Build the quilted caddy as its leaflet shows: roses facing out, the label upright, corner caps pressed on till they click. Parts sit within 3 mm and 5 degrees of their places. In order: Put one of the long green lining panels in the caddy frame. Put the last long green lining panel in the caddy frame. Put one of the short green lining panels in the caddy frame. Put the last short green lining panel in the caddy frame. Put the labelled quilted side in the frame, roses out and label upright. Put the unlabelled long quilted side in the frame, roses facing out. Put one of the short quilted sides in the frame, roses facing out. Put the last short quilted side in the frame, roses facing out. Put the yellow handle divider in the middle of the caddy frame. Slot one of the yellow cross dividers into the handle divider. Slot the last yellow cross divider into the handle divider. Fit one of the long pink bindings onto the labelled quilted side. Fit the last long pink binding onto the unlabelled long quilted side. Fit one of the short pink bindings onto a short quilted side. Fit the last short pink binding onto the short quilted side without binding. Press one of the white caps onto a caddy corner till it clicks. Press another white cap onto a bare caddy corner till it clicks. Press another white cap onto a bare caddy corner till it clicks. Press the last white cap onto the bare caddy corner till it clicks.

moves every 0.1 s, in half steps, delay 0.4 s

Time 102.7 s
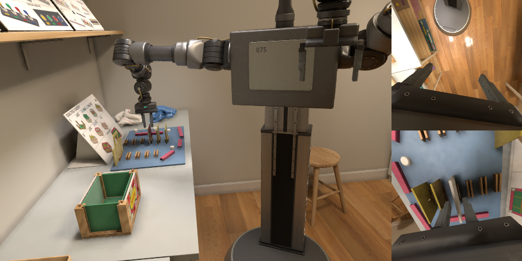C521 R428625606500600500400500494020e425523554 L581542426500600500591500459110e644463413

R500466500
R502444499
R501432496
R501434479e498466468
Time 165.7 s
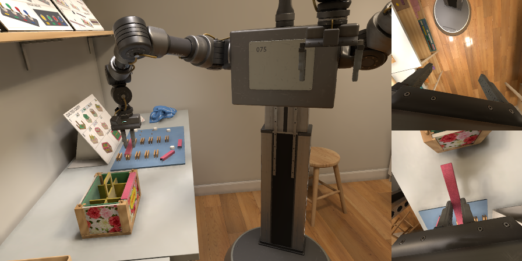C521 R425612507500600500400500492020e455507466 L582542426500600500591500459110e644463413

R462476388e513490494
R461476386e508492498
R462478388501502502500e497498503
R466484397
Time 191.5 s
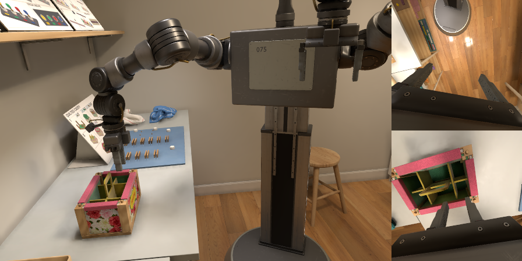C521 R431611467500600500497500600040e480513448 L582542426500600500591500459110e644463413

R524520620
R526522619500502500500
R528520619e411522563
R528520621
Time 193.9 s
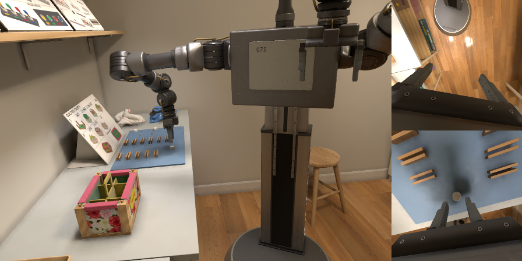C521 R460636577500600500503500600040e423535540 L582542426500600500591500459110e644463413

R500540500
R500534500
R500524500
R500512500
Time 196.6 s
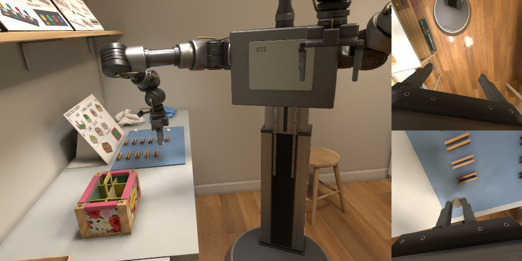C521 R450626547500600500503500600024e429525500 L581542426500600500591500459110e644463413

R474458389
R478460388
R480460387
R483460389e589458452
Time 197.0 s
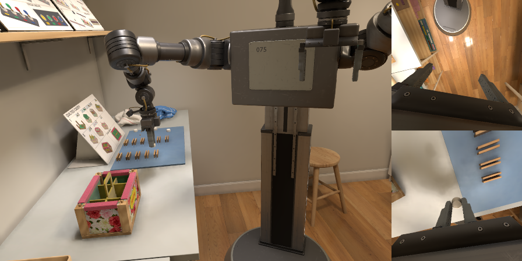C521 R444617523500600500504500600024e449513470 L581542426500600500591500459110e644463413

R483460389e581460462
R483462389e575464470
R485470398
R488482410
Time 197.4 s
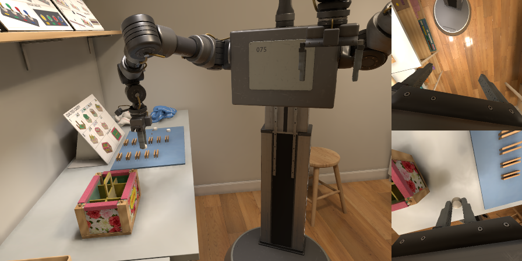C521 R440610504500600500503500600024e464507459 L582542426500600500591500459110e644463413

R491498434
R495514460
R497520482
hold
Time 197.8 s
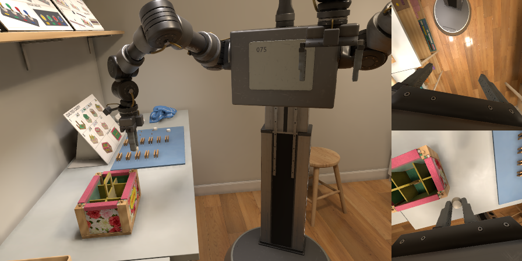C521 R437603481500600501503499600024e481500452 L582542426500600500591500459110e644463413

hold
hold
hold
hold
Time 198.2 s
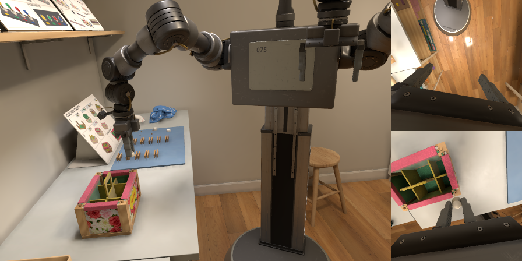C521 R436605473500600500503500600024e482502450 L581542426500600500591500459110e644463413

R499524502
R499548502
R501562502
R498554499
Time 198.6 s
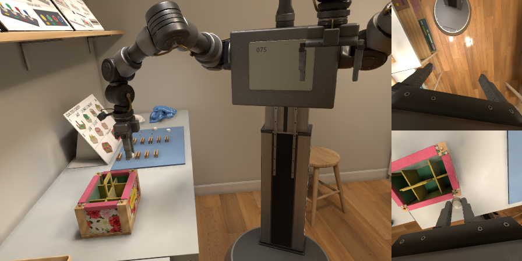C521 R436605473500600500503500600024e482502450 L582542426500600500591500459110e644463413

R500540500
R500526500
R502518499
R500516500
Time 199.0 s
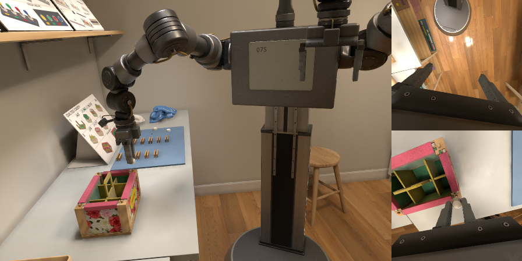C521 R435614473500600500503500600024e479510449 L581542426500600500591500459110e644463413

R501516502
R501518502
R502518501
hold
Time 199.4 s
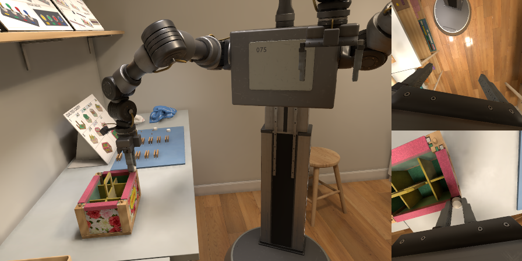C521 R435619473500600500503500600024e478514449 L582542426500600500591500459110e644463413

hold
R502506499
R502498501
R502496501
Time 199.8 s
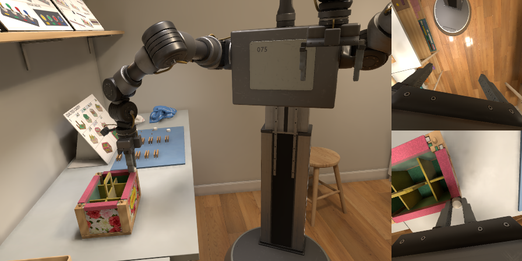C521 R435619473499600500503500600024e478514449 L582542426500600500591500459110e644463413

hold
hold
R501494502500500500516
hold
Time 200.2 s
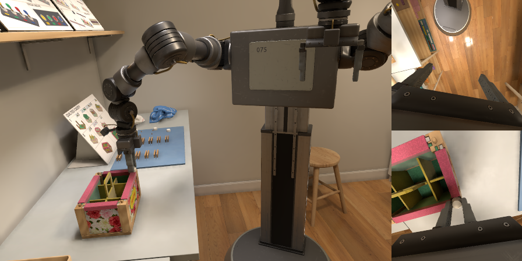C521 R435619473500600500503500600024e479514449 L581542426500600500591500459110e644463413

R500496500
hold
R500498500
R501482502e501480504
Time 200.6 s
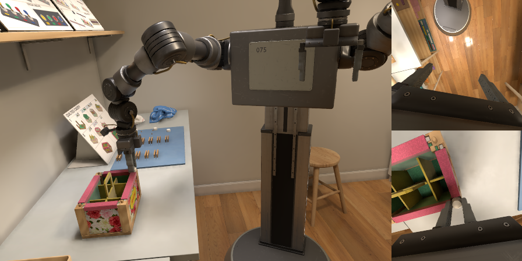C521 R435619473500600500504500600028e479514449 L582542426500600500591500459110e644463413

R500466508e503466505
R502462532e494468510
R506472562e479478516
R508488593e457490524
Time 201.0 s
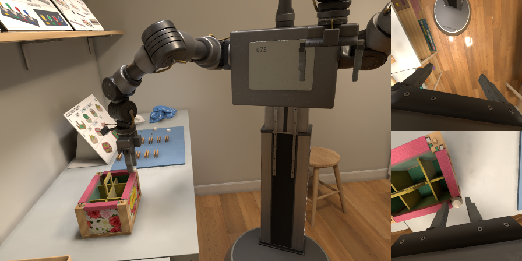C521 R435618473500600500503500600040e479512449 L581542426500600500591500459110e644463413

R507502610e438502533
R508512622e424514541
R510516624e416518551
R510514622e412518559
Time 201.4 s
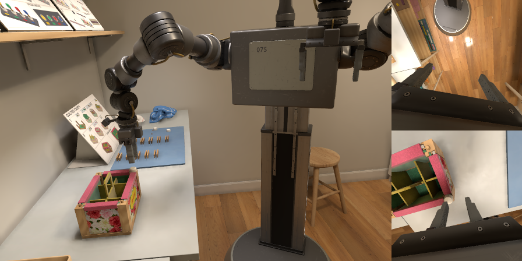C521 R436612481500600500503500600040e477508451 L582542426500600500591500459110e644463413

R510514622e408520572
R510512622e405520587
R512514623e409522593
R510514624e412522604
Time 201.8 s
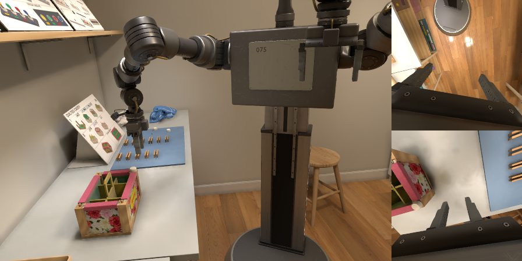C521 R438614504500600500503500600040e464509459 L581542426500600500591500459110e644463413

R510514622e419524615
R510514622e427522621
R512514621
R511514619
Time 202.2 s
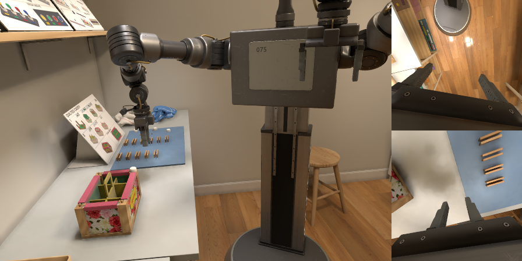C521 R440617531500600500503500600040e441514480 L581542426500600500591500459110e644463413

R510512624
R510512622
R510514624
R512514621
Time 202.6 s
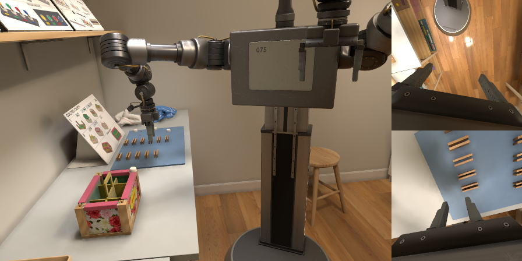C521 R442620551500600500503500600040e431518498 L582542426500600500591500459110e644463413

R510514622
R509512620
R510512622
R511512619
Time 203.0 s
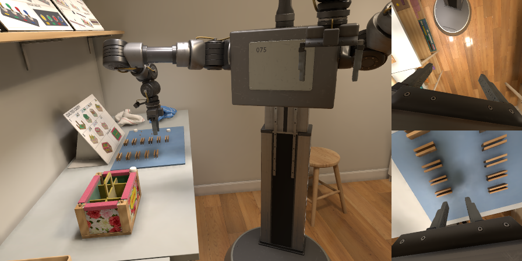C521 R444623578500600500503500600040e423524530 L581542426500600500591500459110e644463413

R512512621
R510512622
R509514620
R509514620
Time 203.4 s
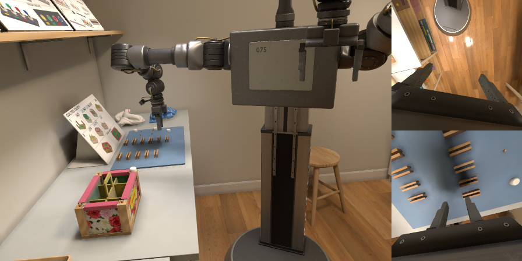C521 R446625601500600499503501600040e425528552 L581542426500600500591500459110e644463413

R511516617
R509520603
R508528583
R504532553
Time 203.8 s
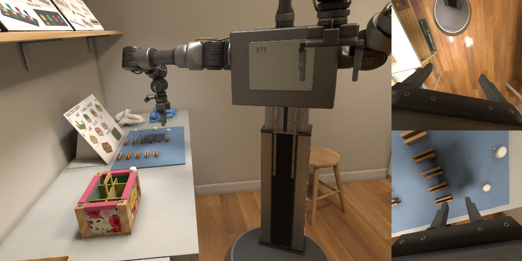C521 R448628622501600499503501600040e430531568 L581542426500600500591500459110e644463413

R501530527
R498518509
hold
hold
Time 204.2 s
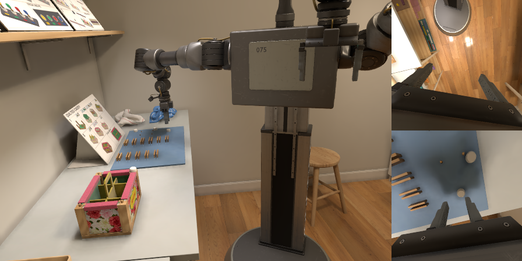C521 R450632641500600499503501600040e439536586 L582542426500600500591500459110e644463413

R499500498
hold
R500508500
R500518500
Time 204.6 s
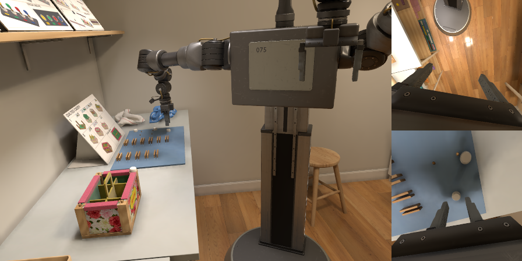C521 R450635643500600500504500600040e442537590 L581542426500600500591500459110e644463413

R499532498
R498538499
R498538501
R501528502
R500518500
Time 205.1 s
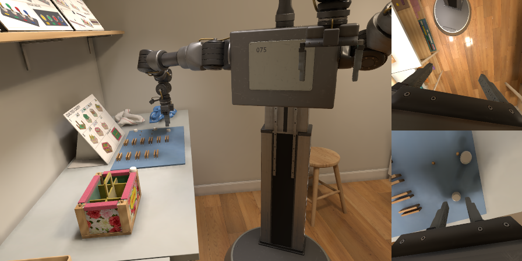C521 R450638643500600500504500600040e443539591 L581542426500600500591500459110e644463413

hold
hold
hold
R500500500500500500460
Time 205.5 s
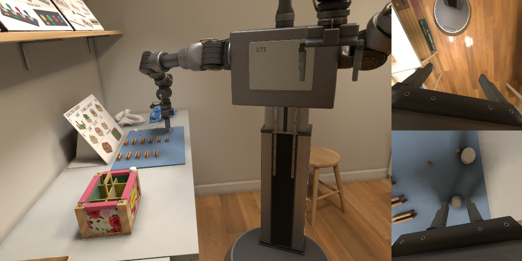C521 R449644643500600500504500600040e444541593 L581542426500600500591500459110e644463413

hold
hold
hold
hold
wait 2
